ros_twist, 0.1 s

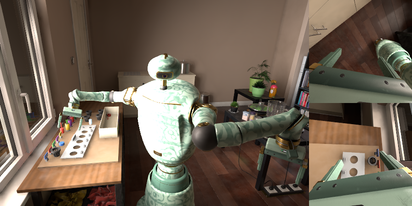R 390 -527 212, 51 27 -82, 78 -54 30, 110. L 213 580 299, 0 0 -100, 0 -100 0, 110. Base. Camera 951 556 772, -76 -56 -33, -60 80 1

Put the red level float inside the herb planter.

right_twist: {linear: {x: -0.196, y: -0.256, z: 0.014}, angular: {x: 0.24, y: 0.13, z: -1.55}}
right_gripper: {position: 0.110}
left_twist: {linear: {x: 0.000, y: 0.000, z: 0.000}, angular: {x: 0.00, y: 0.00, z: 0.00}}
left_gripper: {position: 0.110}
cmd_vel: {linear: {x: 0.000, y: 0.000}, angular: {z: 0.00}}
